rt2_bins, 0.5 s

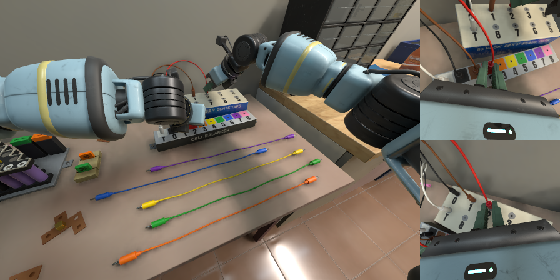R 771 -59 920, 52 48 -71, 68 -73 0, 11. L 620 11 889, 70 -16 -70, -23 -97 0, 11. Base. Camera 237 -9 1168, 71 -7 -70, -10 -99 0

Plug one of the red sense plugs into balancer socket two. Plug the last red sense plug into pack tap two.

0 128 128 112 128 128 128 255 128 128 113 128 128 128 255 128 128 128
